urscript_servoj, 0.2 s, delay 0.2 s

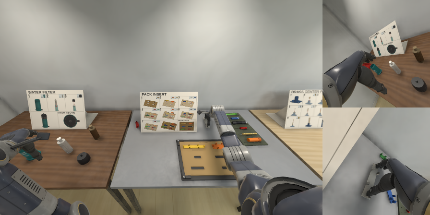R joints 38 58 -30 34 17 -51 0, 655 -528 22, -4 -13 -99, 93 -37 1, 88, tips 16 -1 126, 21 97 126, 4 108 124, -13 110 120, -28 105 102. L joints 20 35 13 118 -1 -94 -8, 484 426 254, 33 18 -93, -82 -43 -37, 96, tips 15 12 123, 21 -106 124, 4 -106 125, -13 -107 122, -28 -104 102. Torso joints 627. Base. Head -13 37. Camera 118 -19 643, 78 -18 -60, -22 -98 0
servoj([0.6613, 1.0206, -0.5191, 0.5956, 0.2949, -0.8944, 0.0061]) # right
rq_move(20) # right
set_thumb([0.016, -0.001, 0.126]) # right
set_index([0.021, 0.097, 0.126]) # right
set_middle([0.004, 0.108, 0.124]) # right
set_ring([-0.013, 0.110, 0.120]) # right
set_little([-0.028, 0.105, 0.102]) # right
servoj([0.3485, 0.6150, 0.2348, 2.0610, -0.0251, -1.6348, -0.1463]) # left
rq_move(0) # left
set_thumb([0.015, 0.012, 0.123]) # left
set_index([0.021, -0.106, 0.124]) # left
set_middle([0.004, -0.106, 0.125]) # left
set_ring([-0.013, -0.107, 0.122]) # left
set_little([-0.028, -0.104, 0.102]) # left
set_torso([0.627])
set_base([0.000, 0.000, 0.0000])
set_head([-0.2203, 0.6429])

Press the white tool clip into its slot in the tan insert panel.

servoj([0.7030, 1.0328, -0.5517, 0.6827, 0.3615, -0.9773, -0.0548]) # right
rq_move(0) # right
set_thumb([0.015, -0.013, 0.122]) # right
set_index([0.021, 0.108, 0.123]) # right
set_middle([0.004, 0.109, 0.123]) # right
set_little([-0.029, 0.108, 0.100]) # right
servoj([0.3498, 0.6159, 0.2358, 2.0638, -0.0234, -1.6379, -0.1475]) # left
